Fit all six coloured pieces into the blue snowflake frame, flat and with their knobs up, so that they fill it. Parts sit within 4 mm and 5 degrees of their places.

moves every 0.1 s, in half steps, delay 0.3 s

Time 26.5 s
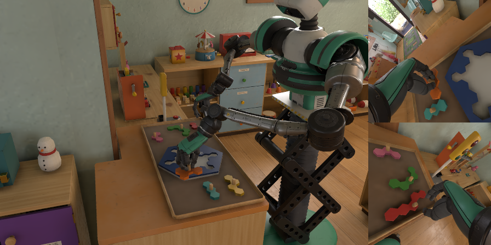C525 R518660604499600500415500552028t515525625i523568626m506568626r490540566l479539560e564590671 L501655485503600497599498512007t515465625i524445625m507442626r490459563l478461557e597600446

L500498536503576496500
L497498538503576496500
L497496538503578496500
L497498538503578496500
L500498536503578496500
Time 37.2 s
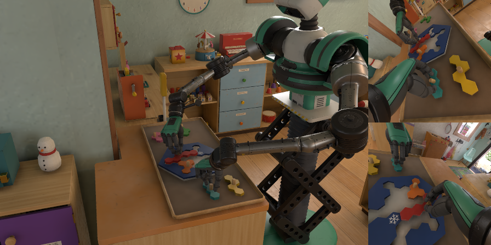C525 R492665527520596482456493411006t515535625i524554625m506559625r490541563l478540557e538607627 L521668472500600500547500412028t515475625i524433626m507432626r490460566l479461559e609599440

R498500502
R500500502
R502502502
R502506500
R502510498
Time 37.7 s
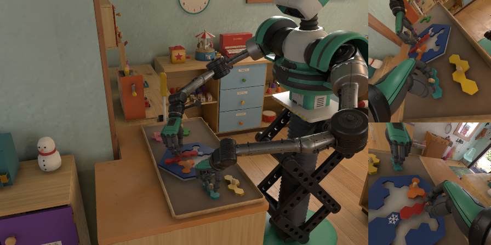C525 R492665527520596482456493411006t515535625i524554625m506559625r490541563l478540557e538607626 L521668472500600500547500412028t515475625i524433626m507432626r490460566l479461559e609599440

R502508498
hold
hold
R502494500
R502490500
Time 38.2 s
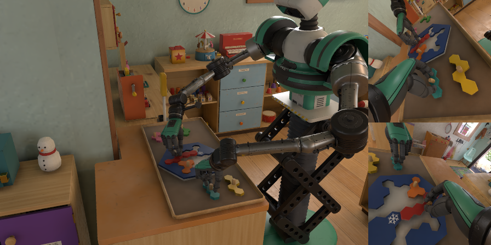C525 R492667527520596482456493411006t515535625i524554625m506559625r490541563l478540557e538607626 L521668472500600500547500412028t515475625i524433626m507432626r490460566l479461559e609599440

R500488500502500502500
R500488500503502507500
R502490498505502509500
R502490498503500509500
hold
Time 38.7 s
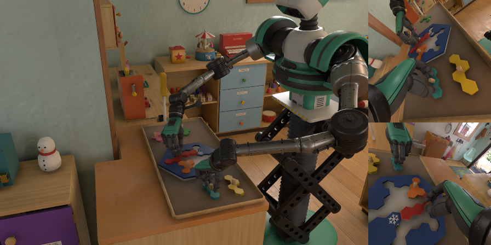C525 R492665527518597483455493411006t515536625i524554625m506560626r490541563l478540557e538606627 L521668472500600500547500412028t515475625i524433626m507432626r490460566l479461559e609599440

hold
hold
R497496504491500494500
R495492505482498489500
R497496506485498491500
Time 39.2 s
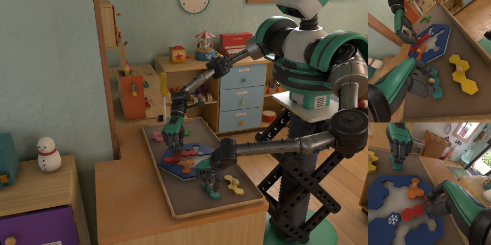C525 R492664527514598484456492411006t515536625i524554625m506559626r490541563l478540557e538606628 L521668472500600500547500412028t515475625i524433626m507432626r490460566l479461559e609599440

R500502500
R500504498
R500504498
R502504500
R502504500
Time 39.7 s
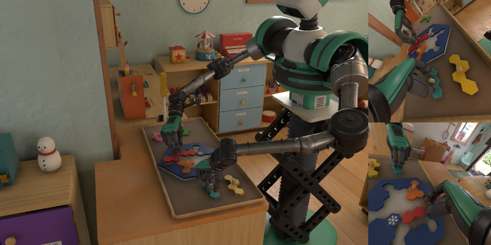C525 R492663527520595476456487411006t515535625i524554625m506559626r490541563l478540557e539608628 L521668472500600500547500412028t515475625i524433626m507432626r490460566l479461559e609599440

R500504500
hold
R498502500
R498502502
hold
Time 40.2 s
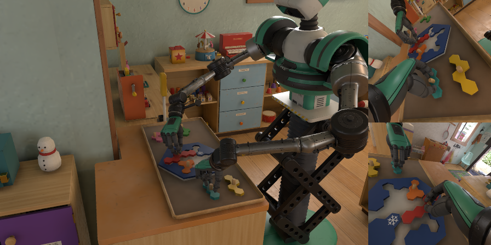C525 R492664527520595476456487411006t515535625i524554625m506559625r490541563l478540557e539608628 L521668472500600500547500412028t515475625i524433626m507432626r490460566l479461559e609599440

R501502504
R502506502
R500510498
R500508498
hold
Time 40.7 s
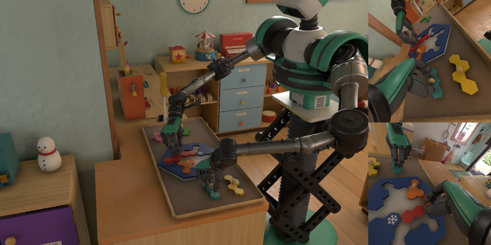C525 R492665527520595476456487411006t515535625i524554625m506559625r490541563l478540557e539608628 L521668472500600500547500412028t515475625i524433626m507432626r490460566l479461559e609599440

hold
R500498500500500498500
R502494500
R500492498499504496500
R500492498497508491500
R500492498498508489500
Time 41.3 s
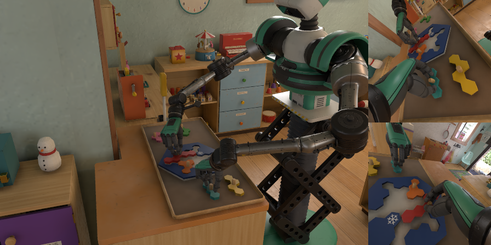C525 R492665527520595476456487411006t515535625i524554625m506558625r490541563l478540557e539608628 L521668472500600500547500412028t515475625i524433626m507432626r490460566l479461559e609599440

R502494498499508492500
R502496498499504494500
hold
R500500500500500500500
hold
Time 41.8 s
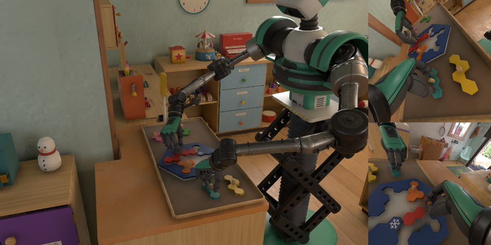C525 R492664526525593474450489414006t515535625i524554625m506559625r490541563l478540557e539608628 L521668472500600500547500412028t515475625i524433626m507432626r490460566l479461559e609599440

hold
R500498500498502500500
R500498502494502497500
R500498502489502492500
R498496502486504489500
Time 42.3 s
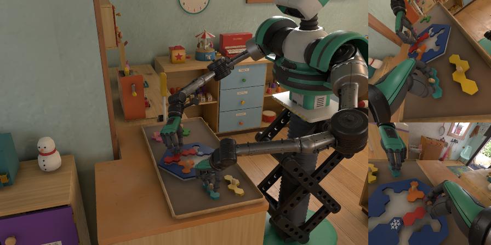C525 R492664526525593473449489415006t515535625i524554625m506559625r490541563l478540557e539608628 L521668472500600500547500412028t515475625i524433626m507432626r490460566l479461559e609599440

R500496502484506489500e507508505
R500498502484506489500
R500498502487504492500
R500498500491502494500
hold
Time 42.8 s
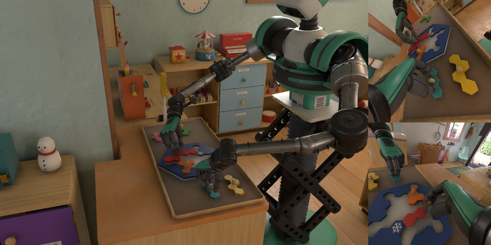C525 R492663526532586461445484418006t515535625i524554625m506558625r490541563l478540557e541611629 L521668472500600500547500412028t515475625i524433626m507432626r490460566l479461559e609599440

hold
hold
R500500502498500500500
R500500502496500497500
R500500502491500492500
R500500502486500489500
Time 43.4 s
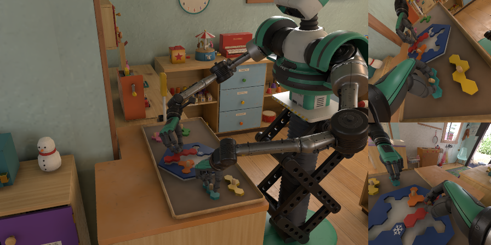C525 R492663526534584457444482419006t515535625i524554625m506558625r490541563l478540557e542612629 L521668472500600500547500412028t515475625i524433626m507432626r490460566l479461559e609599440

R500502502486502489500
R497500504486502489500
R499500504489502492500
R500500502493500495500
R500500500496500497500
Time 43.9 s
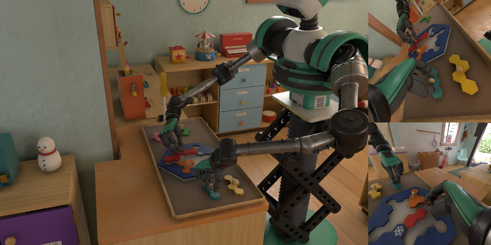C525 R492663526539577450442479421006t515535625i524554625m506558625r490541563l478540557e544615627 L521668472500600500547500412028t515475625i524433626m507432626r490460566l479461559e609599440

hold
hold
hold
R500502502491502494500
R500506502484504489500
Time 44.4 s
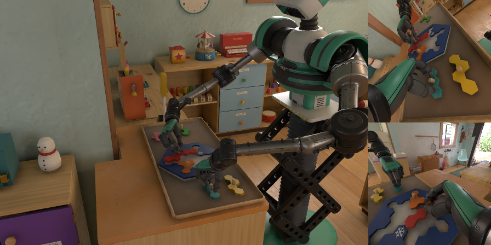C525 R492663526542573446440477423006t515535625i524554625m506558625r490541563l478540557e545617626 L521668472500600500547500412028t515475625i524433626m507432626r490460566l479461559e609599440

R500508502487502492500
R500506500
R500506500
R502506500t500502499
R502504500
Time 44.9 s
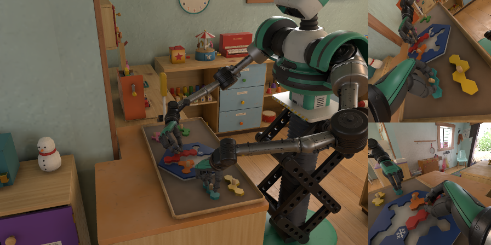C525 R492664526545566440438474426005t515535625i524554625m506558625r490541563l478540557e547619624 L521668472500600500547500412028t515475625i524433626m507432626r490460566l479461559e609599440

R502504500t500501501i500500501m501499501r500499503l500499503
R500504498t500503501i500497501m501496501
Rt500504500
R498500500t500503499i500499499m500499499
R498500502t500503499i500498499m499498499r500500499l501500499
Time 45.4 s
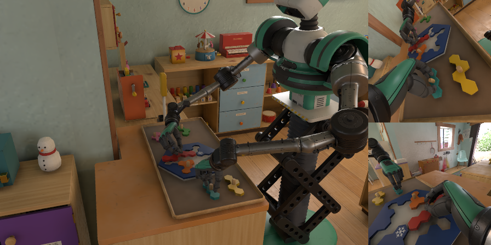C525 R492665526545566440438475426002t515538624i524554625m506556625r490540565l478539559e547620623 L521668472500600500547500412028t515475625i524433626m507432626r490460566l479461559e609599440

R498500502t500503499r500501498l501500498
hold
Rm500499500
Rr500500499
R500498500
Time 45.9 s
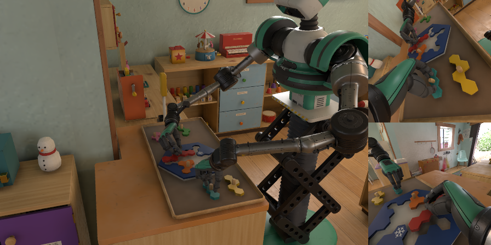C525 R492665526545566440438475426000t515542624i524551625m506552625r490540565l479539558e547620623 L521668472500600500547500412028t515475625i524433626m507432626r490460566l479461559e609599440

R502492500
R502490500
R502494498501502496500
R505500495501504492500
R505502495503504492500
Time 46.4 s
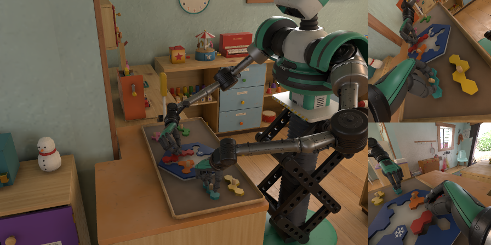C525 R492665526545566440438474426000t515542624i524551625m506552625r491541564l479539558e547619624 L521668472500600500547500412028t515475625i524433626m507432626r490460566l479461559e609599440

R505504497503502494500
hold
hold
hold
R500490500t500501500i499500500m500501500
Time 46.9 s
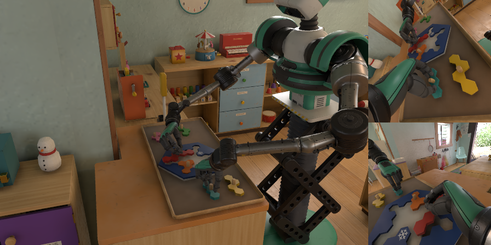C525 R493665525547565440435479427000t515542624i524551625m506552625r491541564l479539558e547619624 L521668472500600500547500412028t515475625i524433626m507432626r490460566l479461559e609599440

R500482500t500495500i500505500m500505500r499500501
R500468500t500488500i501511501m500512500r499500502l500500501
R500460500502500502500t500485500i500515500m500514500l500500502
R500458500507500505500
R500466500513500508500r500500501
R500478502520500514500
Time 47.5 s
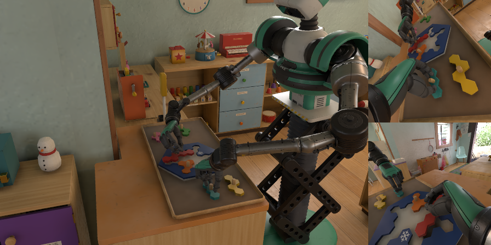C525 R493661525547565440435479427005t515537624i524556625m506558625r490540565l479539558e547618626 L521668472500600500547500412028t515475625i524433626m507432626r490460566l479461559e609599440

R500488502525500519500i500501500
R500494502527500521500
R500496500529500521500
R500496500531500522500e476460508
R500496500529500521500
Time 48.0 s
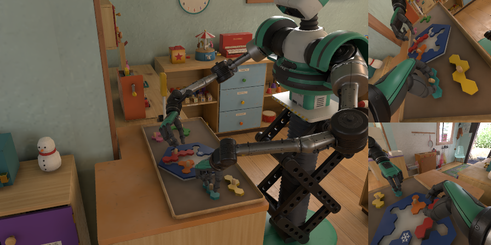C525 R493655526538579452437483424027t515526624i524568625m506568625r490540566l479539560e542610632 L521668472500600500547500412028t515475625i524433626m507432626r490460566l479461559e609599440

R500498502529500521500
R502498500529500521500
R500496500531500522500
R500498500529500521500
R500498500527500521500
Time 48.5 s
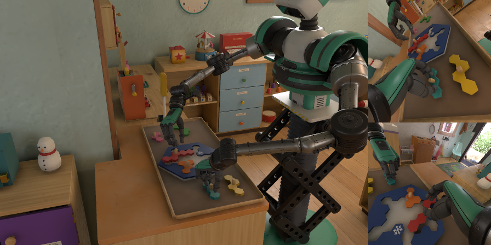C525 R491655527520594474440491421027t515526624i524568625m506568625r490540566l479539560e537602632 L521668472500600500547500412028t515475625i524433626m507432626r490460566l479461559e609599440

R500498502523500518500
R500498500516500513500
R502500500511500508500
hold
hold
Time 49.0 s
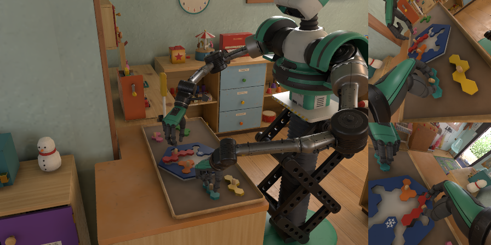C525 R490654529502600497440499420027t515526624i524568625m506568625r490540566l479539560e534599628 L521668472500600500547500412028t515475625i524433626m507432626r490460566l479461559e609599440

hold
R500500500502500502500
R500500500503500507500
R500500498504500511500
R500502500505500515500
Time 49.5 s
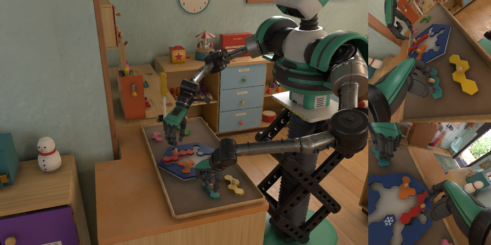C525 R490654529499600500440500420027t515526624i524568625m506568625r490540566l479539560e534599628 L521668472500600500547500412028t515475625i524433626m507432626r490460566l479461559e609599440

R500512500506500513500
R500524500503500509500
R500536498501500504500
R500542500e503510494
R500536500
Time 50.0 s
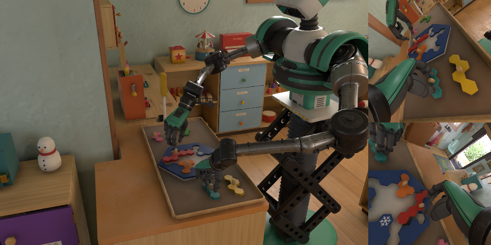C525 R490656529489599504440497420027t515526624i524568625m506568625r490540566l479539560e534600628 L521668472500600500547500412028t515475625i524433626m507432626r490460566l479461559e609599440

R500522502
R500510500
hold
hold
Rt500502500i500498500m500498500
